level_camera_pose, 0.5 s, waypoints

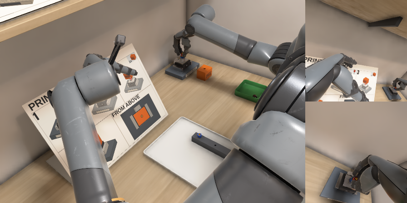R 91 589 1063, 0 100 0, -60 1 80, 14, tips 17 34 122, 25 65 125, 6 66 125, -13 40 66. L -133 375 626, 39 56 73, 86 5 -50, 96, tips 17 13 122, 29 -106 123, 6 -107 125, -18 -107 121. Base. Camera 684, -5 63 78, 100 7 0
R523647516500600500440501580014t500500500i500500500m500500500r500500500 L467594407539556573586505450096t500500500i500500500m500500500r500500500 B500500500

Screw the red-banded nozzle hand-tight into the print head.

R523647516500600500400500498019t500496501
